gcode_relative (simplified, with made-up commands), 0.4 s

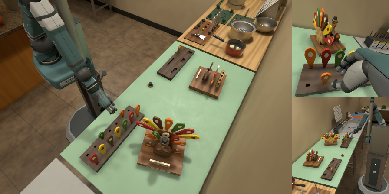R -34 485 131, -38 16 -91, 36 93 1, 23, tips 15 28 124, 21 66 125, 4 66 126. Base. Camera 206 986 920, -42 -44 -80, -73 68 1

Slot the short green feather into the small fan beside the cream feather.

G91 G1 X0.0 Y0.0 Z0.0 A0.0 B0.0 C0.0 S23.3
M100 (base) 99.9 6.1 7.3
